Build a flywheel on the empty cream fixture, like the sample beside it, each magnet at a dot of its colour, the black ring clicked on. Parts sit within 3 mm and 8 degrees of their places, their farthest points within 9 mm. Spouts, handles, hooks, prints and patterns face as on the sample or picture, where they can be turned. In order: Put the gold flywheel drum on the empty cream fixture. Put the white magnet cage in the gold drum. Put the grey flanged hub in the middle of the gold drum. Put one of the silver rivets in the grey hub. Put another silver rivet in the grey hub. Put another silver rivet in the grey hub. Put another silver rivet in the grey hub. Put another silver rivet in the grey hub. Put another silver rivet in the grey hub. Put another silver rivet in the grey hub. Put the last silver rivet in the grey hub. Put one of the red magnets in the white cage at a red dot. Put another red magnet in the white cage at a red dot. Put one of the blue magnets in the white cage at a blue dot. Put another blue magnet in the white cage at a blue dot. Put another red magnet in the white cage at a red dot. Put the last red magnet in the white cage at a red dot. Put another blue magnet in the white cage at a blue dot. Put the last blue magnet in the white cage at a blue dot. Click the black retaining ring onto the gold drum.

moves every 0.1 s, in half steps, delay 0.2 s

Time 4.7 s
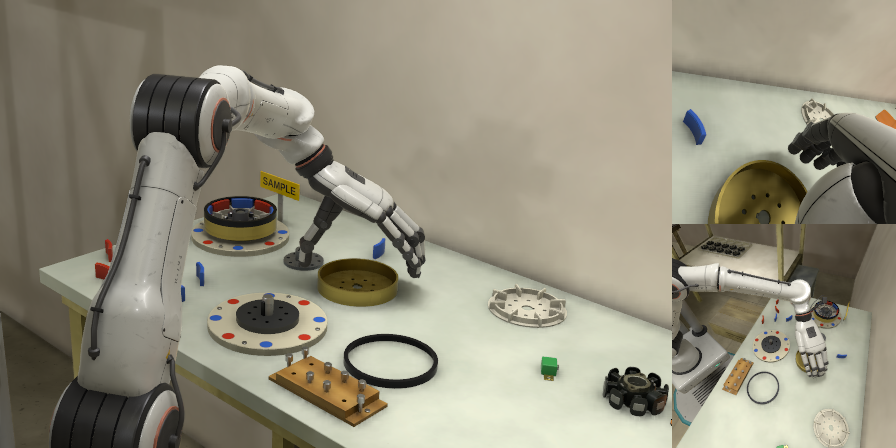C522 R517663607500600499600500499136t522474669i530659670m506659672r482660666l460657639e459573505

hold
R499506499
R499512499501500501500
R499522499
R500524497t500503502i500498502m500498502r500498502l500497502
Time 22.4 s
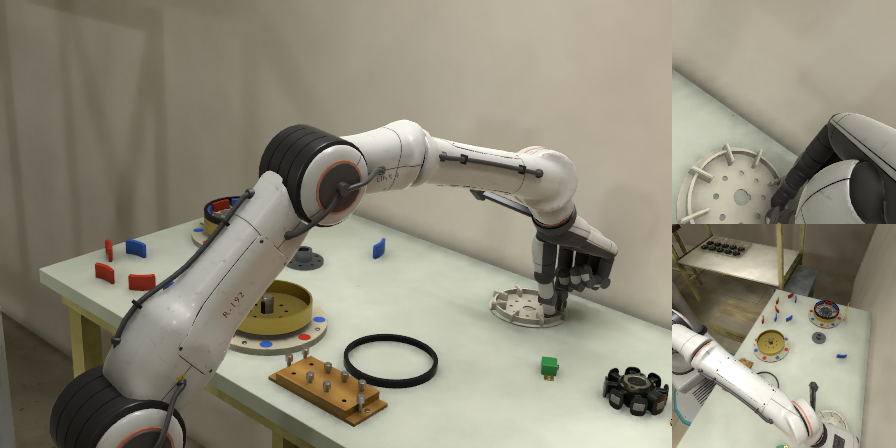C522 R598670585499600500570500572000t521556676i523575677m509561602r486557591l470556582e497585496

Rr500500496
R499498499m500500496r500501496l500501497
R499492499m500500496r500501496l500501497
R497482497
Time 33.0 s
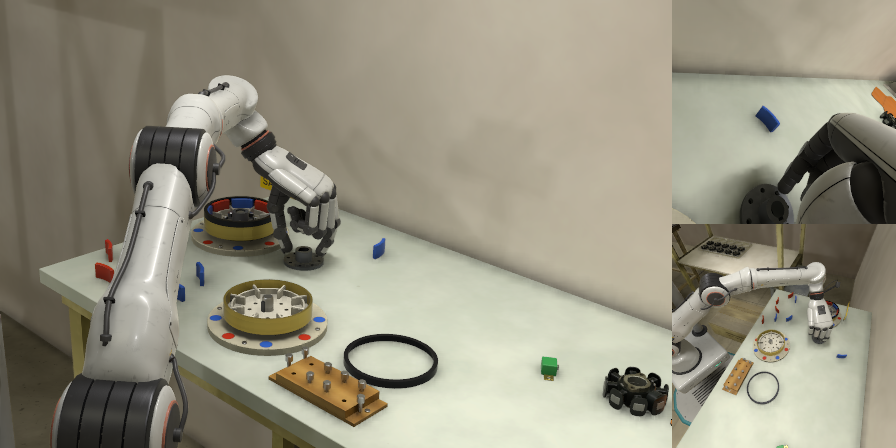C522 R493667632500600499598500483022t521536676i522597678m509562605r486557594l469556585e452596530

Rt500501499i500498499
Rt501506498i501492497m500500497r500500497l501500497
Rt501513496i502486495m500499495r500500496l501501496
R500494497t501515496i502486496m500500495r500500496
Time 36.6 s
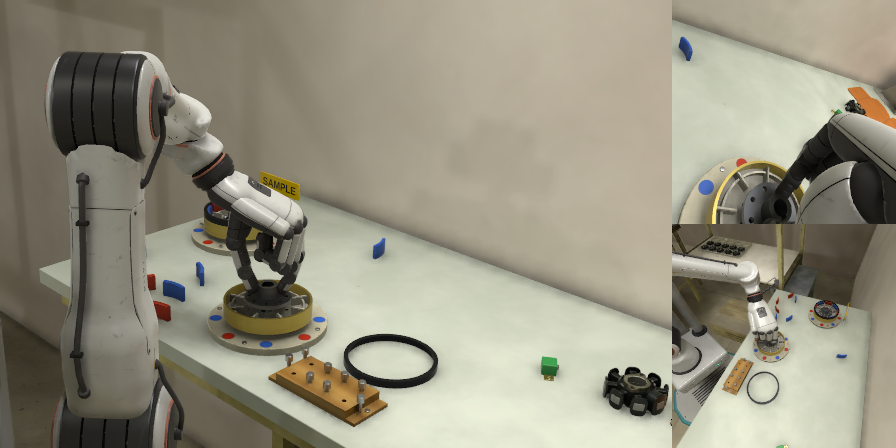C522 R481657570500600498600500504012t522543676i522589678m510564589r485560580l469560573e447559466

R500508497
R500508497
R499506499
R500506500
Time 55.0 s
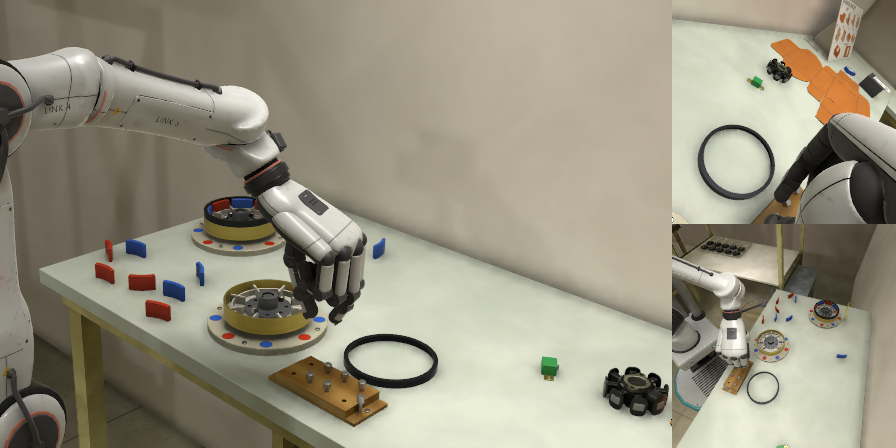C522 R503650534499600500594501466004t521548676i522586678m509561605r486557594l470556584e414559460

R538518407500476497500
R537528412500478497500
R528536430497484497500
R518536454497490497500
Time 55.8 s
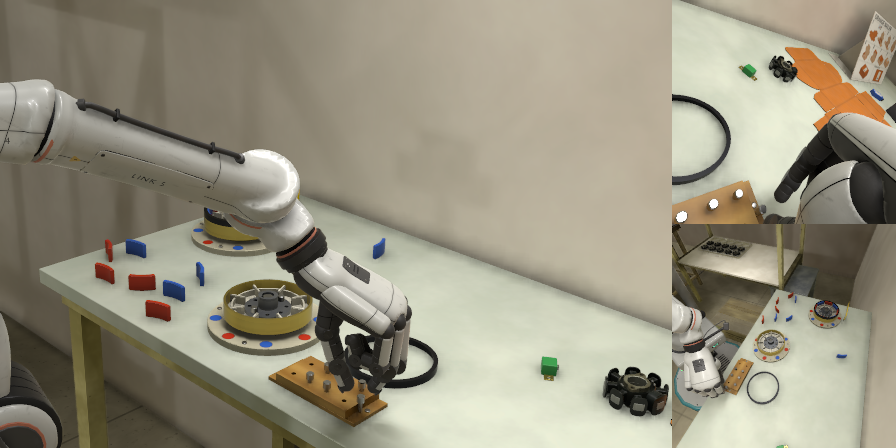C522 R515660506499600500600501492004t521548676i522586678m509562606r486557594l470556584e400560450

R500500500
hold
R500500500
R500502506
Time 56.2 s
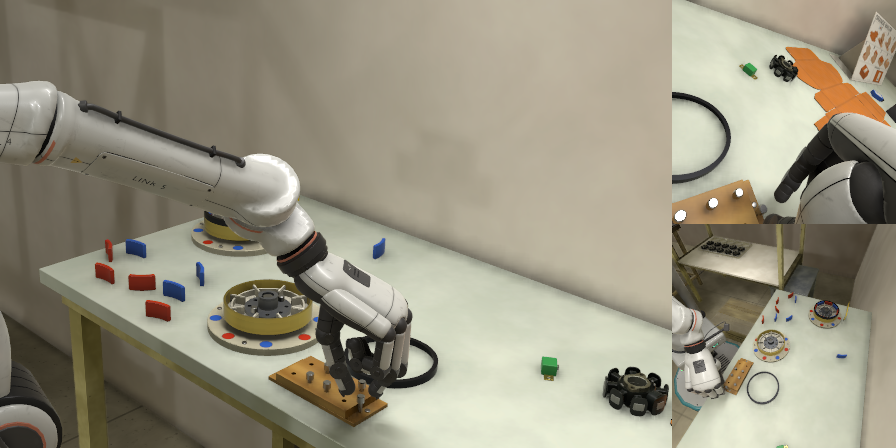C522 R515661506499600499600501492004t521548676i522586678m509562606r486557594l470556584e401560451

R499508511
R501516510
R501520507t500501500i500498500
R500518503t500503500i500496500
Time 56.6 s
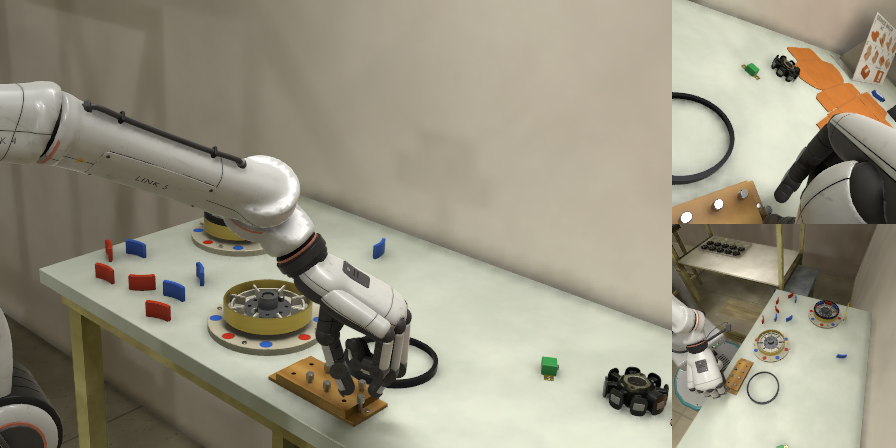C522 R515662507499600499600501492004t521548676i522586678m509562606r486557594l470556584e402560451

R499514501
R500508500501500499500t500503500i500496500
Rt500503500i501496500
Ri500495500
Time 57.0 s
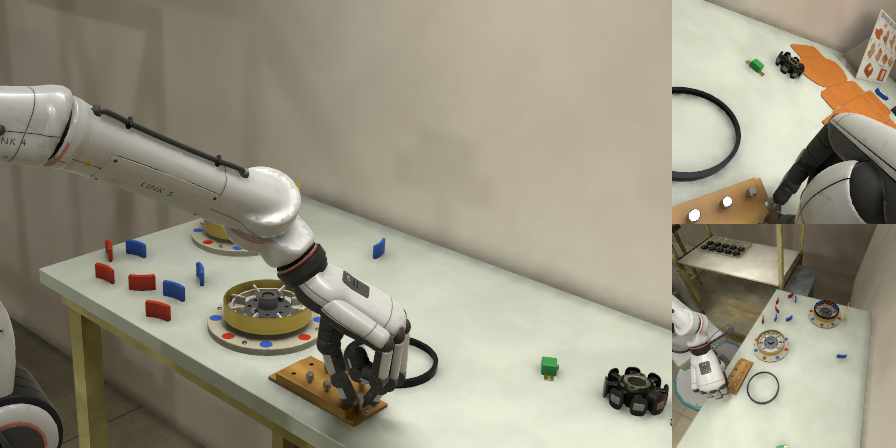C522 R515665508499600499600501492000t521550676i522582678m509562606r486557594l470556584e404560452

Rt501500500i500499500
Rt501505498i501495498m500500498r500500498l500500499
Rt502510497i502491496m500499495r500500496l500500496
R499498499t502513496i502489496r500500496l501500496
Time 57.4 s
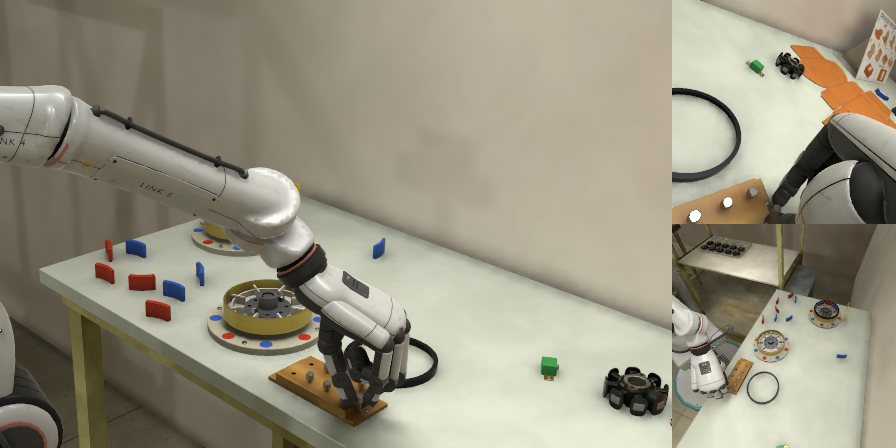C522 R515665508499600500600501492000t521550676i523579678m509562605r486557593l470556584e404560452

R500484497m500500495r500500496l501501496
R499468501m500500495r500500496l501501496
R491452514t501511497r500500496
R480448528m500500496r499501496l500501497
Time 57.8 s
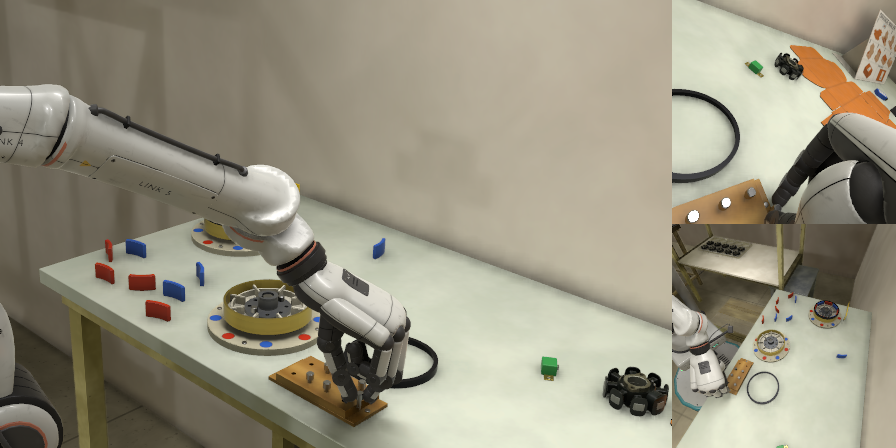C522 R515663508499600500600501492000t521552676i523579678m509561599r486557589l470556579e403560452

R466452552500496500500m500500496r499501496l500501497
R454462572
R448476583500494503500m500500496r500501497l500501497
R447490585500494503500
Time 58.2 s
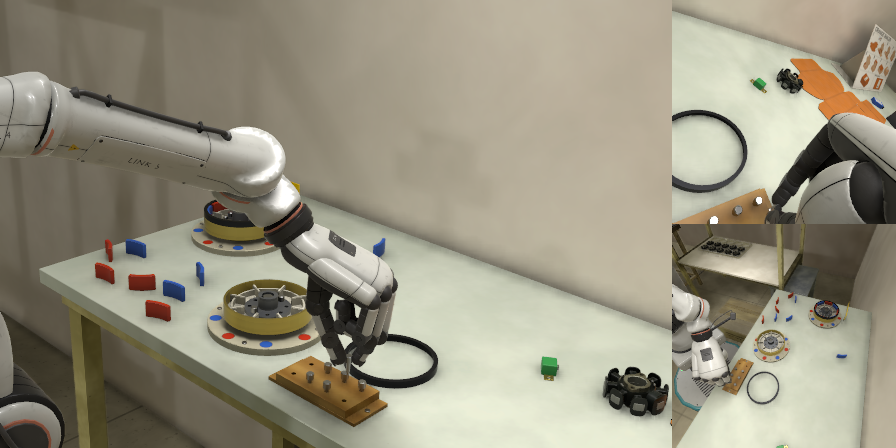C522 R508652519501600500600499493000t521552676i523579678m509561594r486558583l470558575e402560448

R447496585501494501500t502510497m500501497r500502498l500501498
R444500587503494503500
R445500586503494503500m500502498r499502498
R445502586501494501500
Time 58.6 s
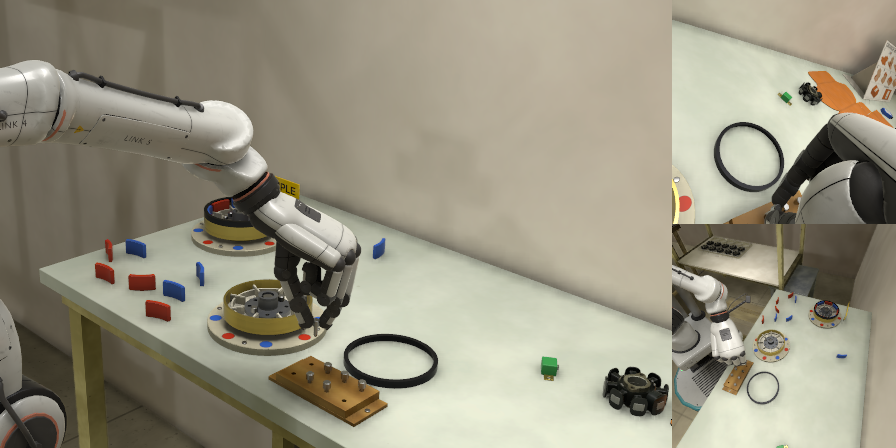C522 R498651535501600499600499497000t521552676i523579678m509562590r486559581l469559573e406560449

R447506585501494501500
R448512580503494503500
R458520567501496504500
R469524549501496501500
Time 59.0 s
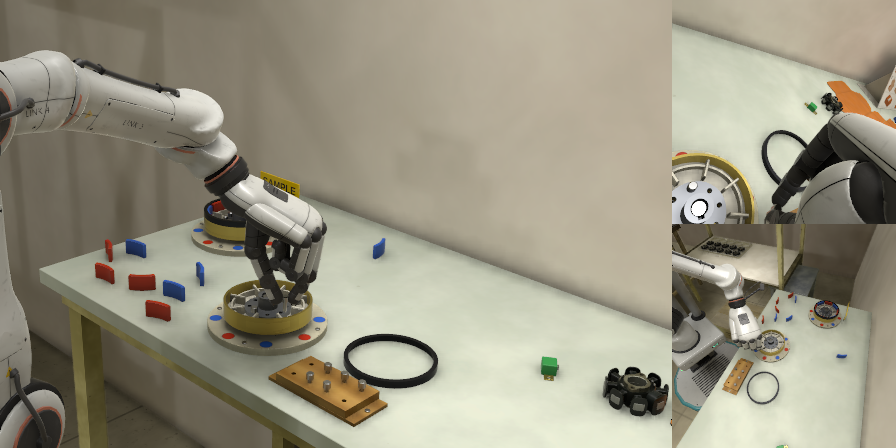C522 R485652555501600499600499501000t521552676i523579678m509564589r485560579l469559572e413559458

R483522526
R492516509
hold
R501502499
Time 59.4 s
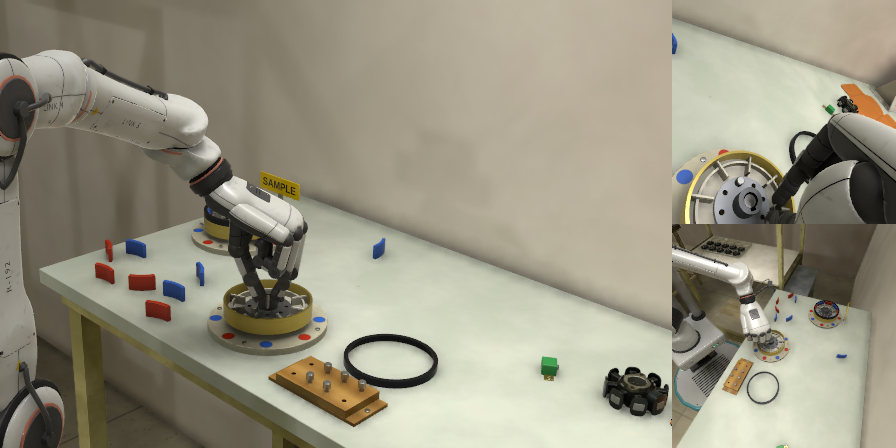C522 R481656563501600499600500503000t521552676i523579678m509564589r485560579l469559572e415559464

R500500497501500501500
R500500497
hold
R500502497
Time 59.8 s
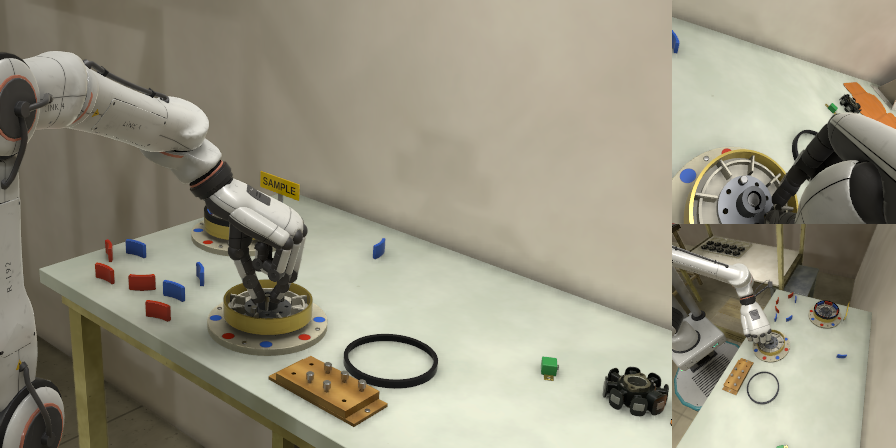C522 R481657563500600500600500503000t521552676i523579678m509564589r485560579l469559572e415559464

R500504497
R500506497
R500506497
R501506499
R501504499
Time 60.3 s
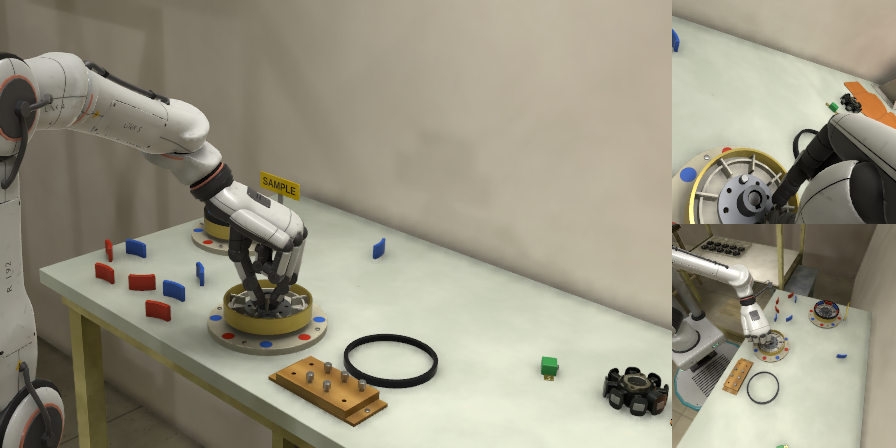C522 R481658563500600500600500503000t521552676i523579678m509564589r485560579l469559572e415559464

hold
hold
hold
R499500499500498500500t501505498i501495498
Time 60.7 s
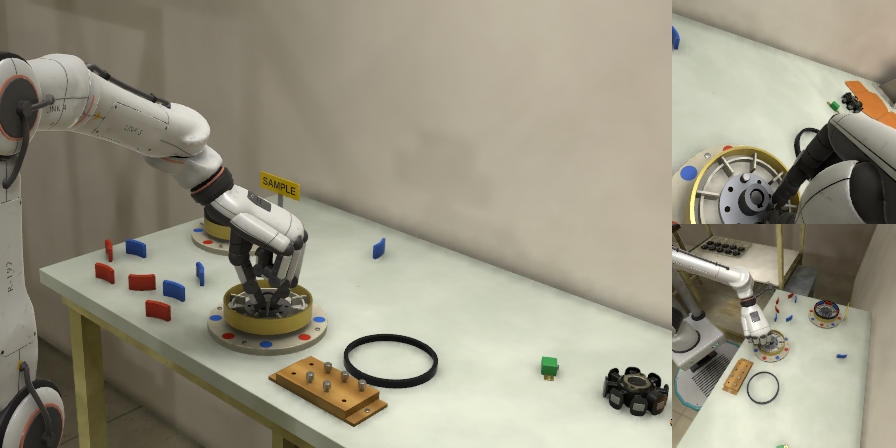C522 R481659563500600500600500503000t521552676i523579678m509564589r485560579l469559572e416559465

Rt500501500i500499500
Rt500499500i500501500
Rt500498500i500501500
Rt500498500i500502500
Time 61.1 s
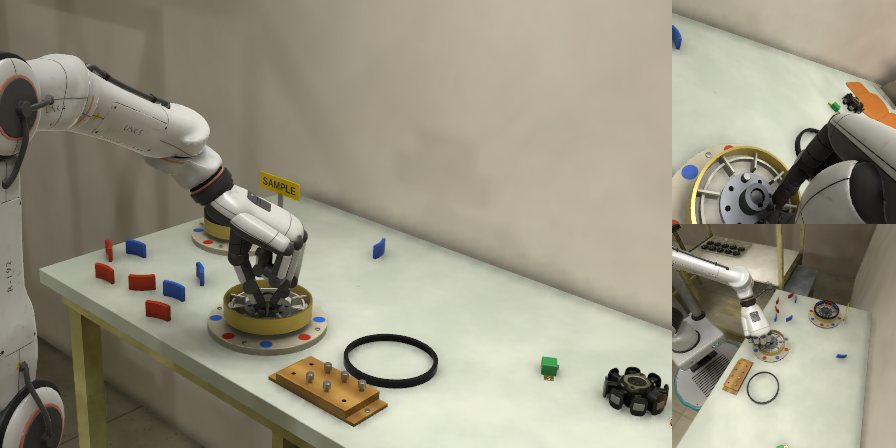C522 R481659563500600500600500504000t521552676i523580678m509564589r485560579l469559572e416559465

R500496497t500497500
R500486497i499502500
R503474495i499503500m500500503r500499502l500499502
R513468478m500498507r500499505l501498505
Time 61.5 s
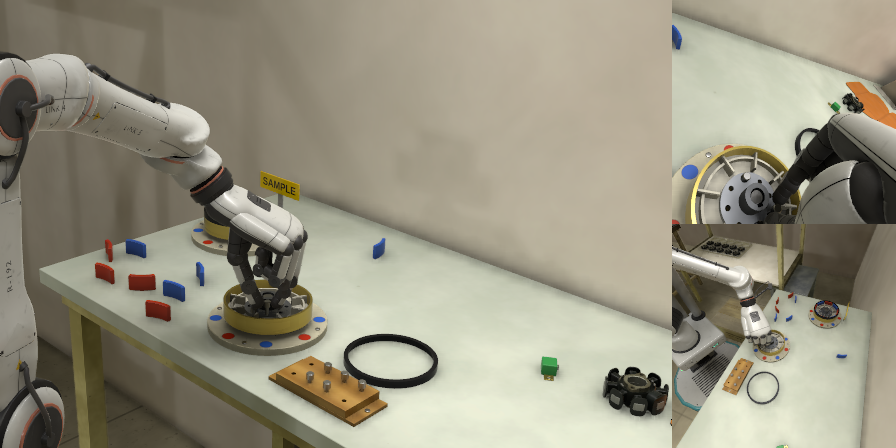C522 R481659563500600500600500504002t521549676i523582678m509564589r485560579l469559572e416559465

R527472458m500496508r501499505l500498504
R541480435i500501500m499500507r501498509l501498507
R550490418m499501506r500498507l501499505
R555496411m500501507r499499507l501500504
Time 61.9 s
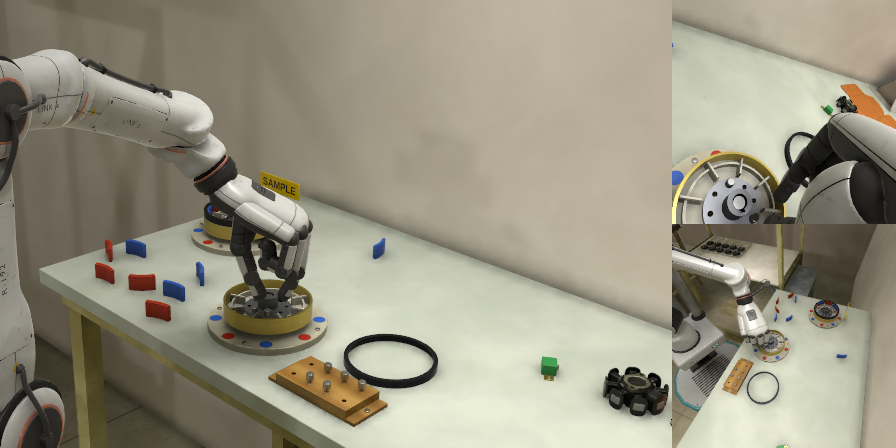C522 R484654559500600500600500504004t521548676i522585678m509561595r486559584l469557576e414559460

R555502411m500499505l500500502
R552510414m500500503l500500503
R549518419t500500501m500500502r500500501
R539528436
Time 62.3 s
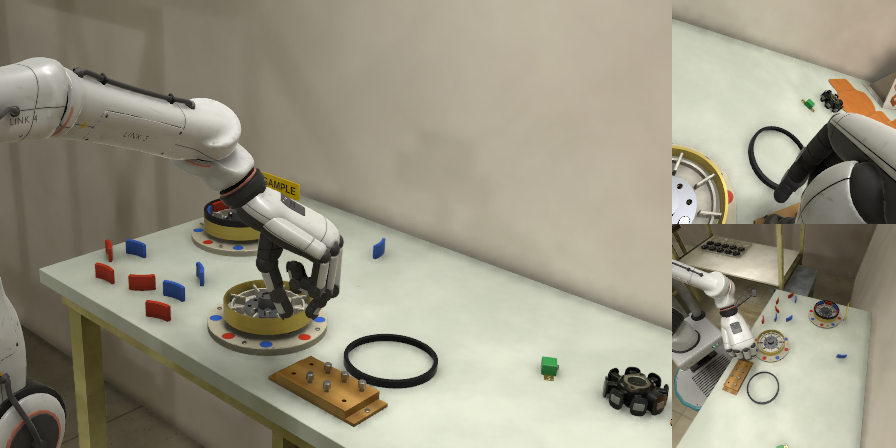C522 R495653541499600500600501504004t521548676i523585678m509562604r486557593l469556582e408559451

R528532454l501499501
R516528475
R506518489
R502510496
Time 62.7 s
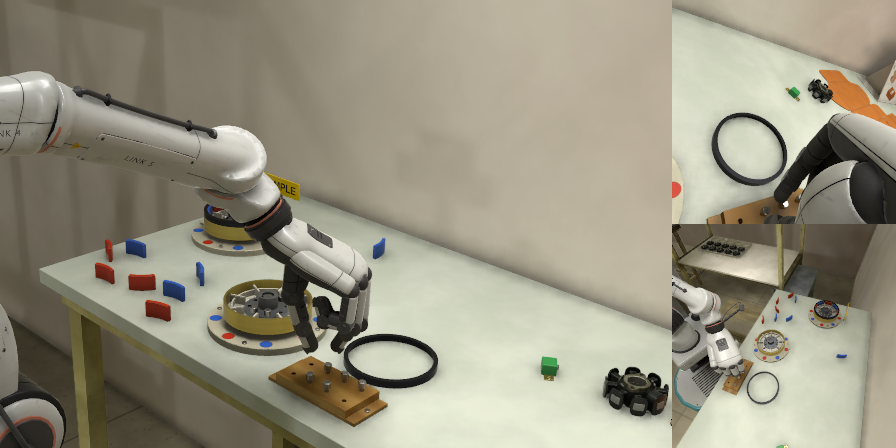C522 R503658527499600501600501504004t521548677i523585678m509562606r486557594l469556584e404560449

hold
hold
hold
R500502506
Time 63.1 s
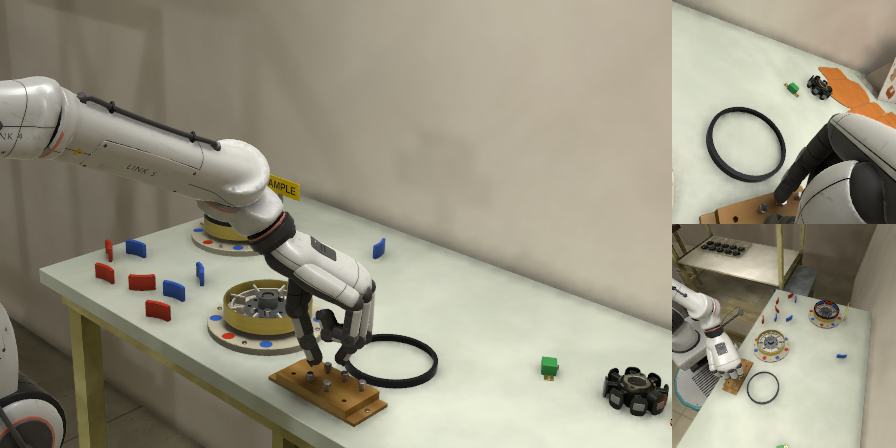C522 R504661526499600500600501504004t521548677i523585678m509562606r486557594l470555585e404560449

R499506511
R499512511
R499518508t501504500i500497500
R498520504t501506500i500495500
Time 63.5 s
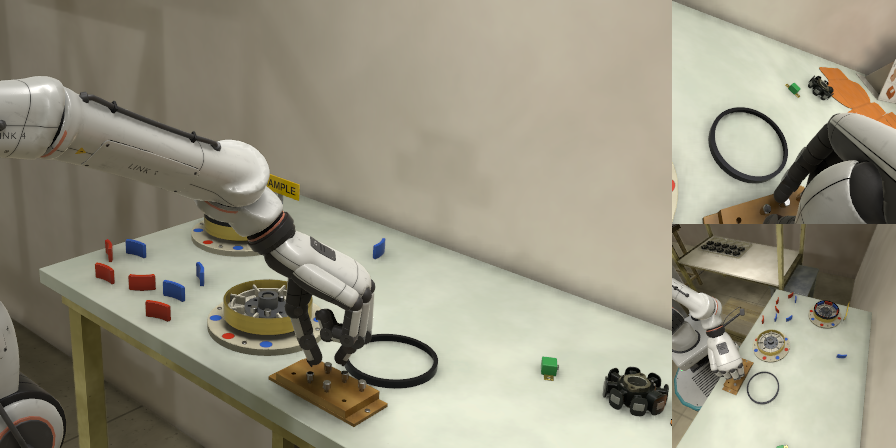C522 R504662527499600500600501504004t521548677i523585678m509562606r486557594l470555585e405560450

R500514500t500506500i500495500
R500506497500500500500t500505500i500495500
R500502497t500503499i500497499
Rt501508497i502493497m500500497r500501497l500501497
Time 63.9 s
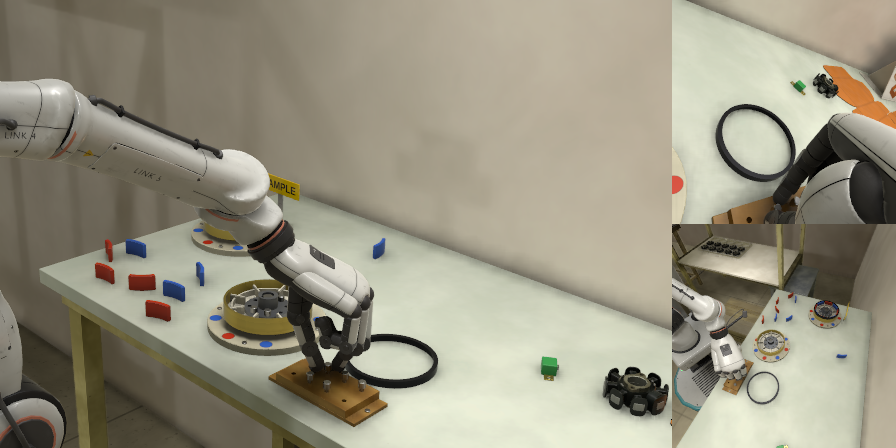C522 R504665528499600500600501504000t521552677i523582679m509562606r486557594l470555585e407559452

Rt501512495i502488495m500499495r500500496l501501496
Rt501512496r500500496
Ri502488496m500500495r500500496l501501496
R499498499m500500495r500500496
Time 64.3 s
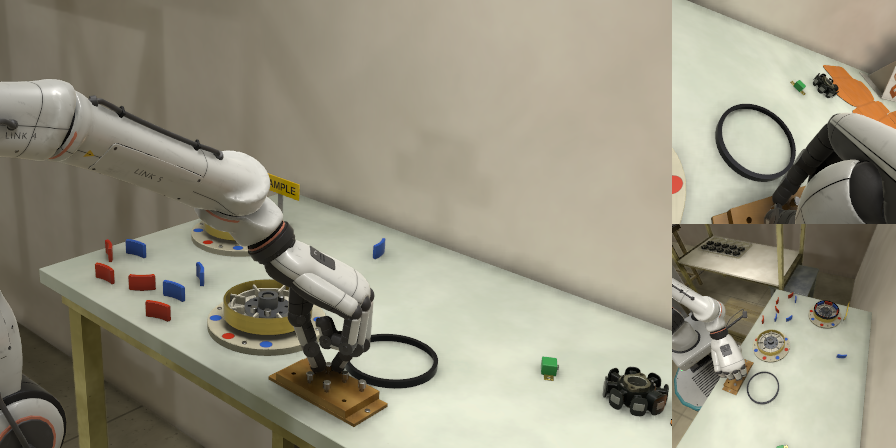C522 R504665528499600500600501504000t521554676i523581678m509562603r486557591l470556582e407559452

R499484499r500501496l501501497
R499466501m500500496r500501496l500501497
R495448510m500500496r500501496l500501497
R490440522
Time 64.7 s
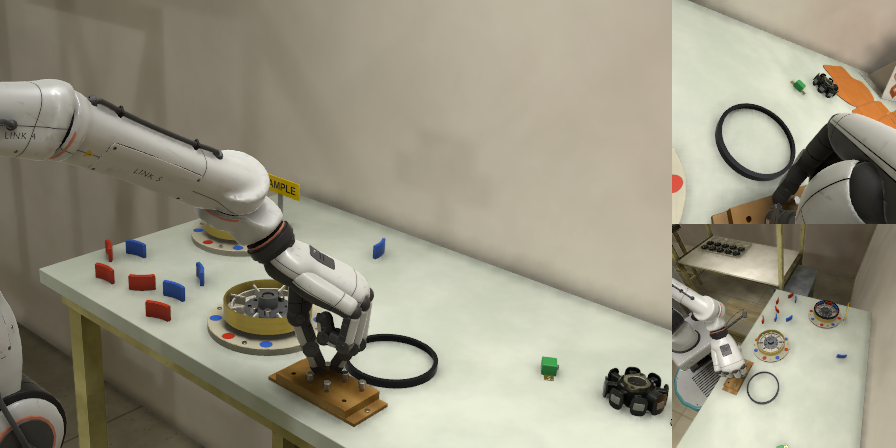C522 R504664528499600500600501504000t521554676i523580678m509561597r486557586l470557578e407559452

R479440543m500500496r500501496l500501497
R466444564
R460458578t502512496m500501497r499502498l500501498
R459470584
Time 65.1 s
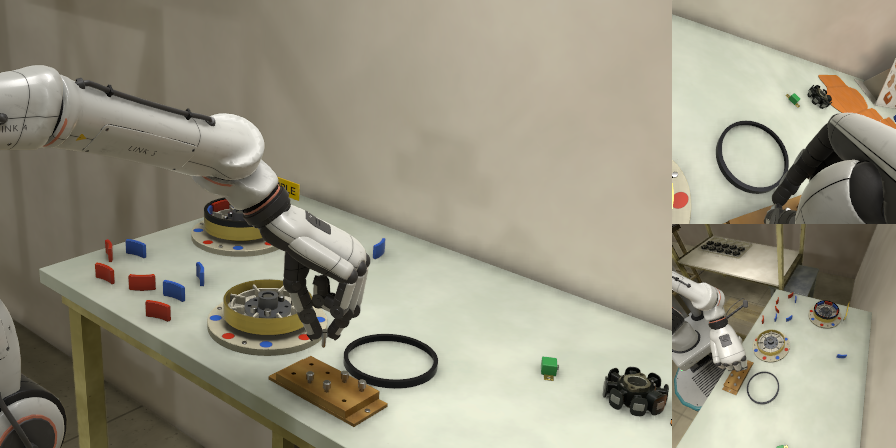C522 R501651535500600500600500504000t521554676i523580678m509562592r486559581l469559573e407559450

R458480588m500502498r499502499
R458486588
R458494588501500501500
R456502587
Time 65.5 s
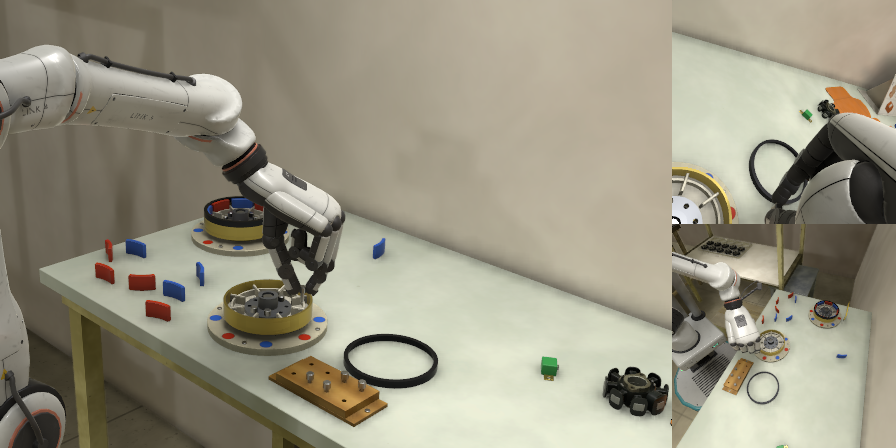C522 R492645553500600499600500503000t521554676i523580678m509563589r485560580l469559572e413559459

R461520580
R464538571
R477548547
R489548523
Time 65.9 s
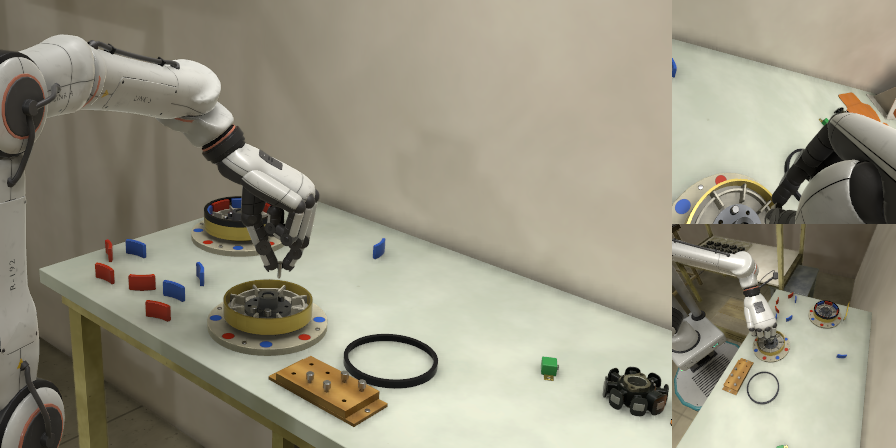C522 R483647572500600499600500503000t521554676i523580678m509564589r485561580l469559572e418560472

R497536505
R497522500
R499508499
hold
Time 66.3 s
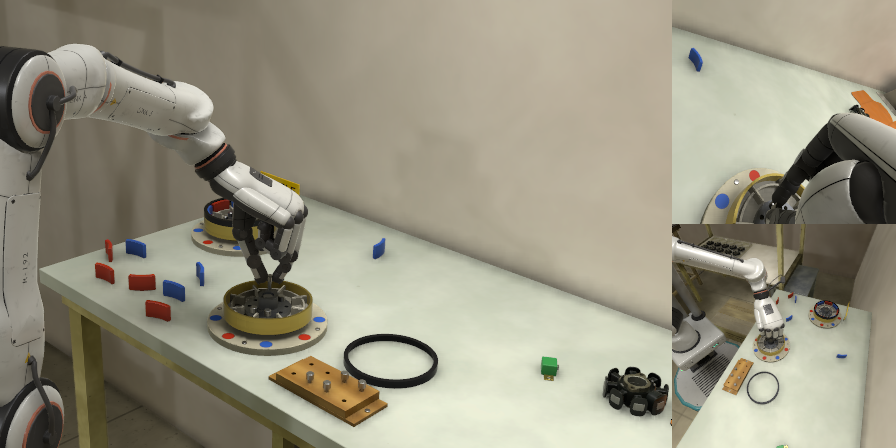C522 R480656577500600499600500503000t521554676i523580678m509564589r485561580l469559572e419561476

hold
hold
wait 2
R500502497
R503504497
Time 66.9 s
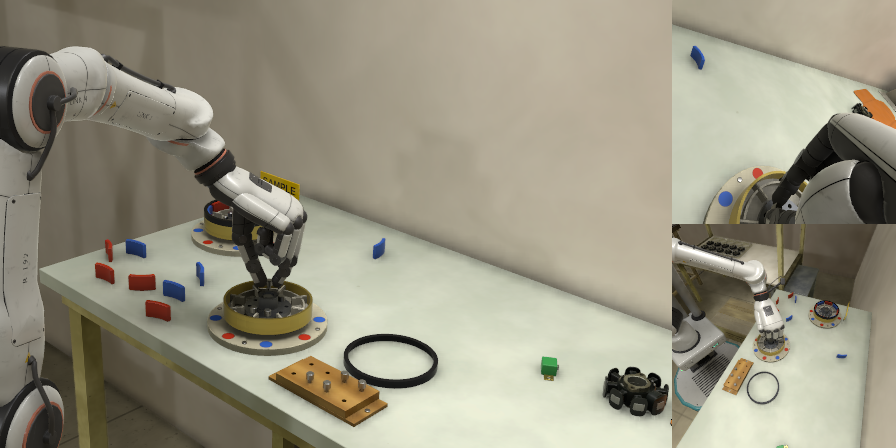C522 R480657577500600499600500503000t521554676i523580678m509564589r485561580l469559572e419561477

R503506497
R500506497
R499506499
R499504499
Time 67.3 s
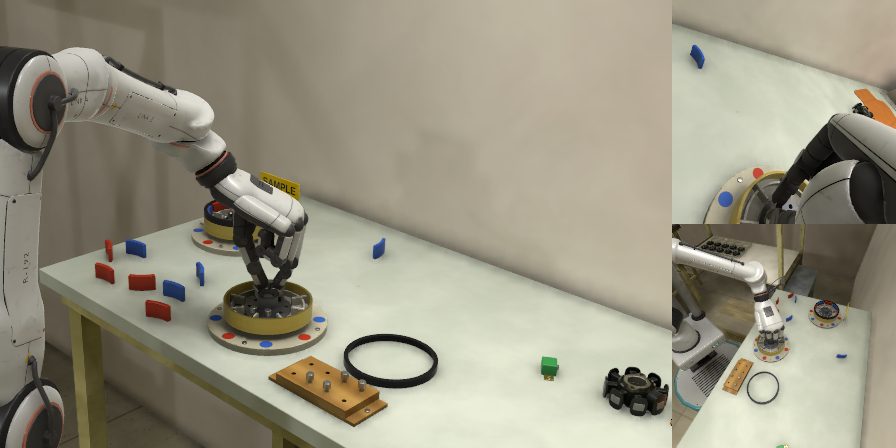C522 R481658577500600499600500504000t521554676i523580678m509564589r485561580l469559572e419561477

hold
Rt503512496
hold
hold
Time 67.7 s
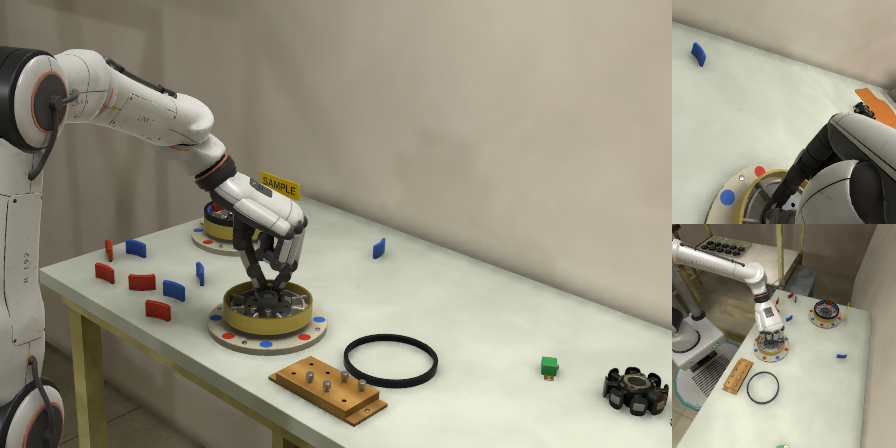C522 R480659577500600499600500504000t521554676i523580678m509564589r485561580l469559572e419561477

Rt501506498i501494498
Rt499500500i500499500
Rt500499500i500501500
Rt500499500i500502500
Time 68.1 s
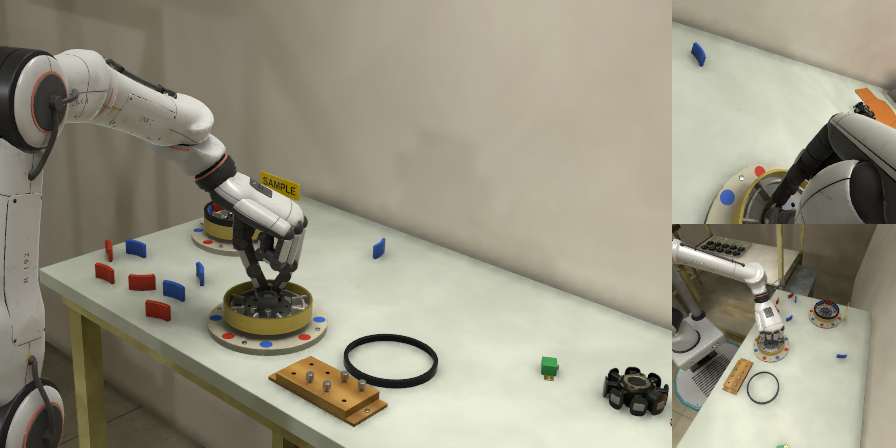C522 R480659577500600499600500503000t522554676i524580678m509564589r485561580l469559572e419561477

Rt500498500i500502500
R500496497t500498500i500503500
R500486497
R500472494500498500500t500498500i499501500m500498507r500499502l501497504
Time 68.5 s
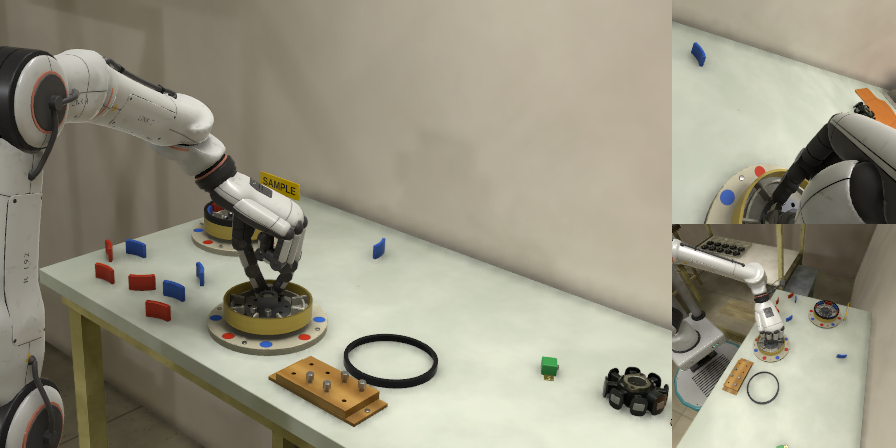C522 R480659577500600499600500503001t522551676i524583678m509564589r485561580l469559572e419561477

R507464481500490500500t500498500i499501500m500499506r500497509l500498504
R512462463500482500500t500498500m500499511r500498506l501497508
R519470443500472500500m499500506r500499504l501499505
R524478431501464499500i499500500m499501506r500500503
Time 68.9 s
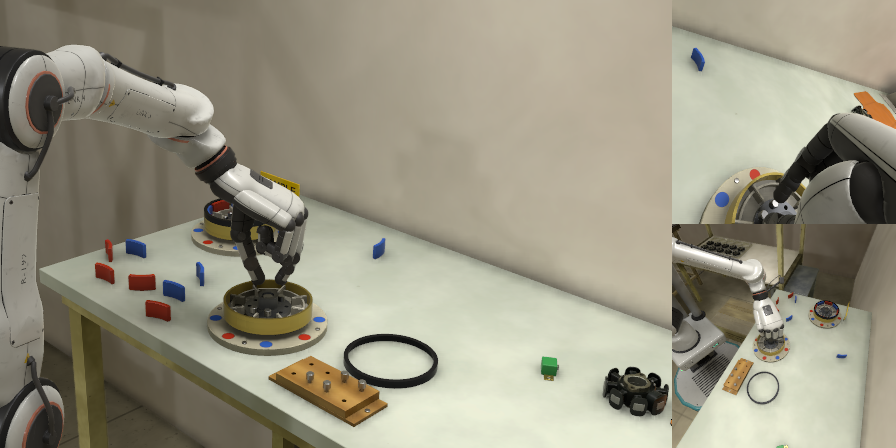C522 R481655576500600499600500507003t522549676i523585678m509562594r486559583l469557575e418560474

R526488424501462499500m500500503l501500502
R526494424500462500500m500500503r500500503l500500502
R524498425500462500500m500500503r500500503l500500502
R526498424500462500500m500500503r500500503l500500503
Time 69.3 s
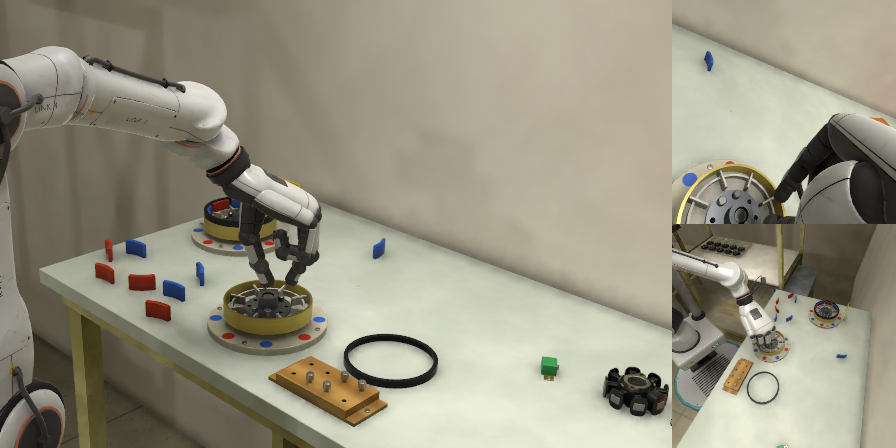C522 R486650562500600500595500531005t521548676i522586678m509563602r486558589l469556581e412559457

R524498431500464500500r500500503l501500502
R521500439500470500500r500499502
R521502442500472500500
R520504445500472500500
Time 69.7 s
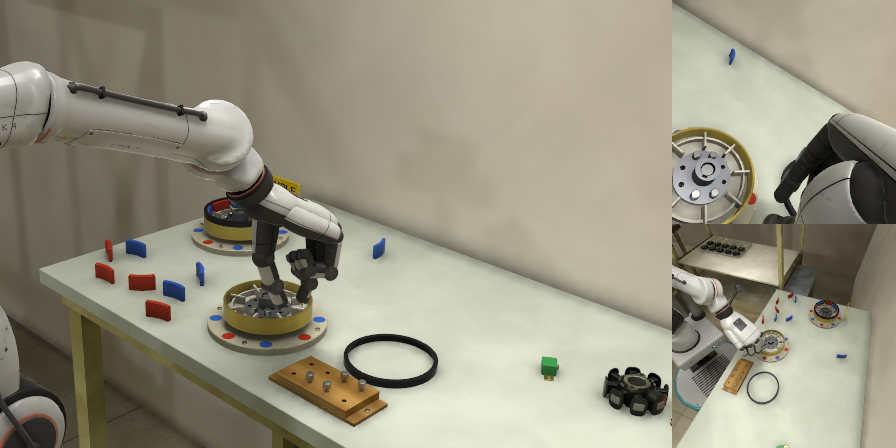C522 R491650547499600500583501556005t522548676i522586678m509562605r486558593l469556584e403560446

R519506446500472500500
R519510446499472499500
R519516446497472500500
R519524446499470501500
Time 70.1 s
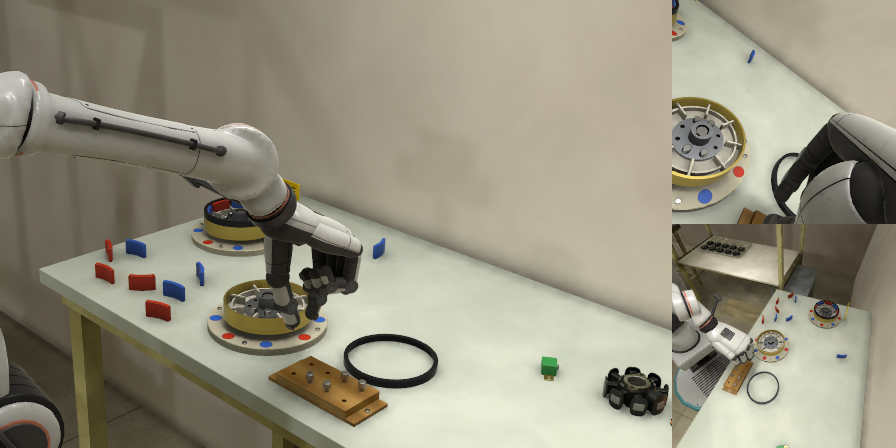C522 R495651535499600501569500573005t522548676i522586678m509562605r486557594l470556584e397561446

R519530452500474500500
R517534459500478500500
R509530474499486501500
R504522489
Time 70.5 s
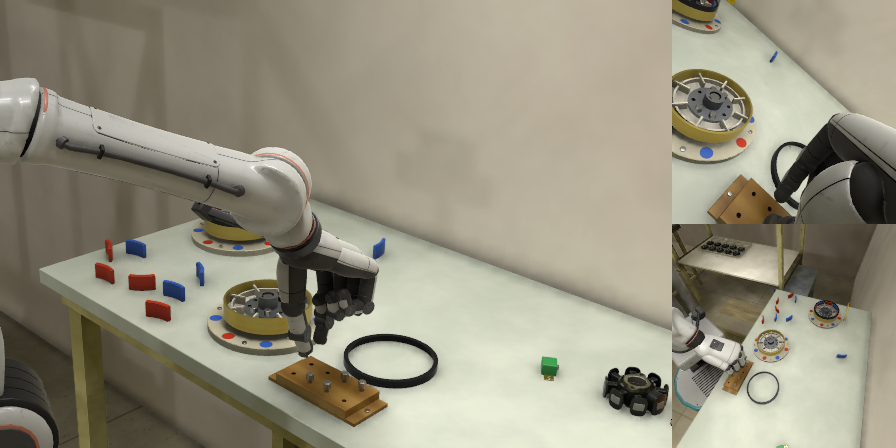C522 R499655524499600501553500585005t522548676i522586678m509562605r486557594l470556584e397561451

R500510497
R499502499499500499500
hold
hold
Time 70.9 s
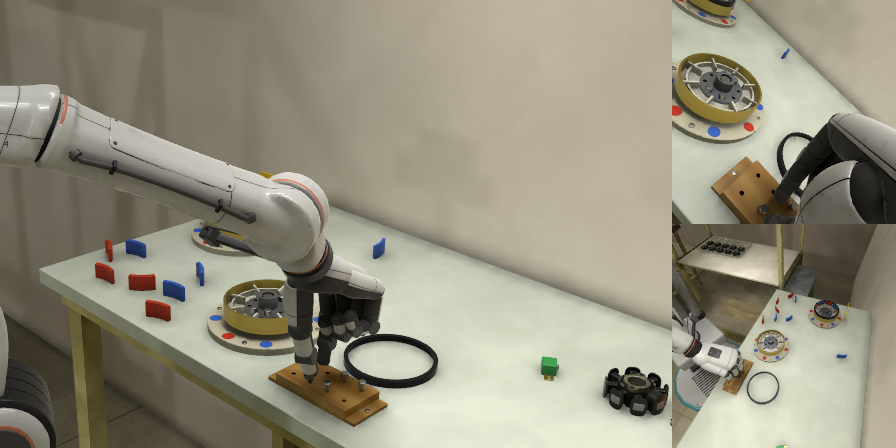C522 R501660521499600500547500588005t522548676i522586678m509562605r486557594l470556584e400560454

R494502502
R488508505
R490514504
R491518502t500502500i501497500
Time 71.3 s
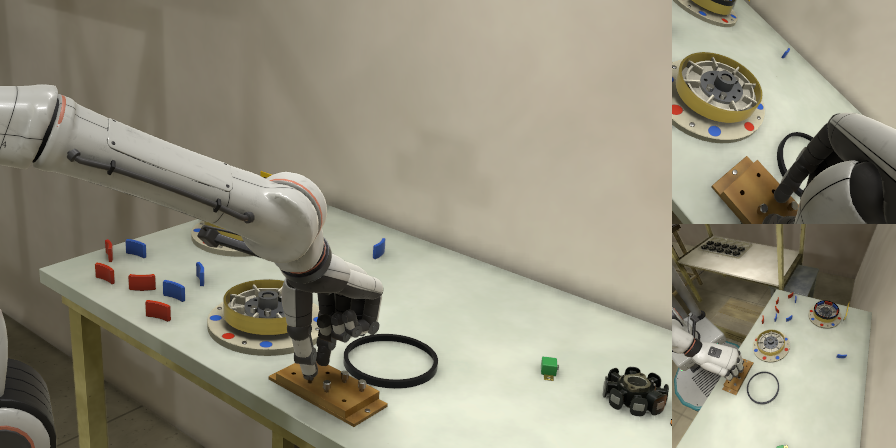C522 R500661521499600500547500588005t522548676i522586678m509562605r486557594l470556584e399560453

R496518501t500504500i501495500
R499514499t500504500i501495500
R501506499t500504500i500495500
Rt500504500i500499500
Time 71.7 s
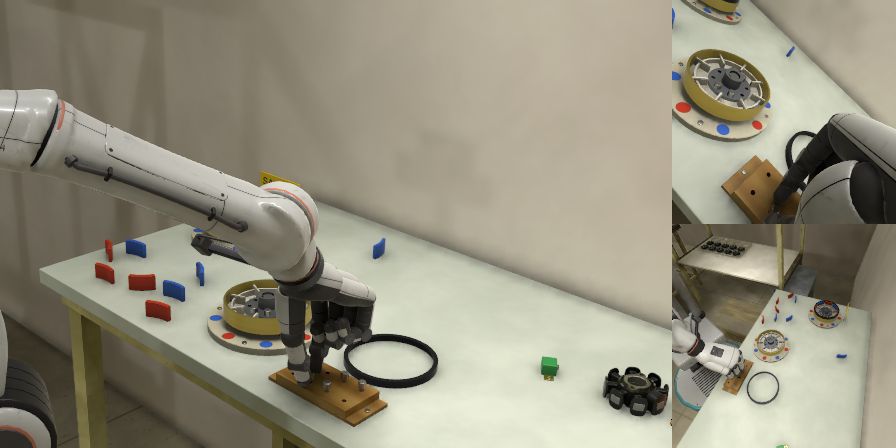C522 R498664522499600500547501588002t522550676i523583678m509562605r486557594l470556584e399560453

Rt500503499i500496499m500500499
R499502499t500508497i501491497m500500496r500501496l500500497
Rt501511496i502487495m500499495r500500496l501500496
Rm500500495r500500496l501501496
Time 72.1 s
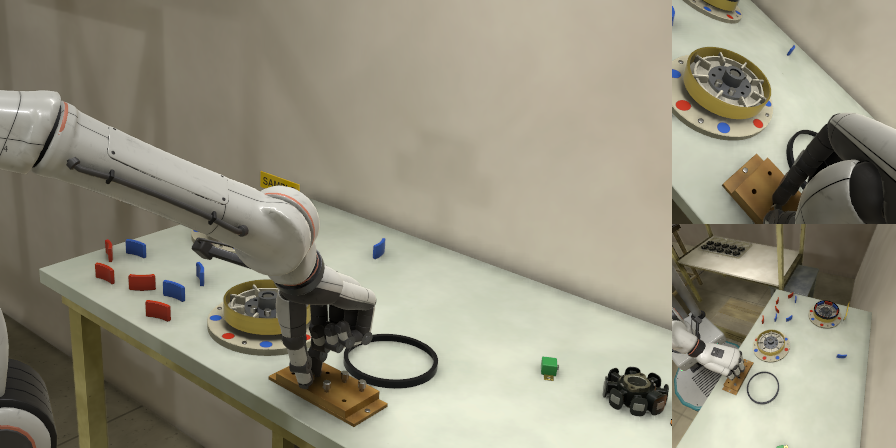C522 R498665522499600500547500588000t522552677i523581679m509562605r486557594l470556584e400560453

R500498500t501512497i502487496m500500495r500500496l501501496
R499484499m500500496r500501496
R499466501m500500496r500501496l500501497
R495450515500504500500m500500496r500501496l500501497
